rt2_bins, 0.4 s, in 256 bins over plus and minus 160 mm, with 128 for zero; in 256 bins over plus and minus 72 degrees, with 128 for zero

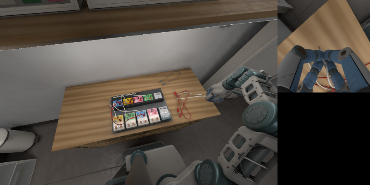R 528 418 81, 0 0 -100, -99 -11 0, 5, tips 0 -12 155, 11 0 158, 0 13 157, -12 0 158. Base. Head 78 60. Camera -46 229 695, 10 49 -87, 98 -21 0

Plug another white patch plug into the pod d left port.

0 97 160 152 135 125 113 254 128 128 128 128 128 128 128 128 128 128 128 128 128 128 128 128 128
